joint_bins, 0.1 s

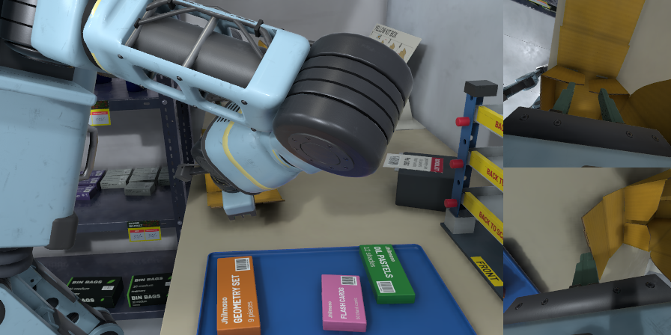R joints 88 63 -118 139 10 -47 138, 330 -175 48, 44 40 -80, 39 72 57, 0. L joints 76 30 -63 91 61 -98 -64, 512 169 87, 1 0 -100, 90 -45 0, 45. Torso joints 459. Base. Camera -72 -806 454, 50 77 -40, 82 -56 -5

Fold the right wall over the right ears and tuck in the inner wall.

127 130 129 129 126 132 129 1 128 128 128 128 128 128 128 107 128 128 128 128
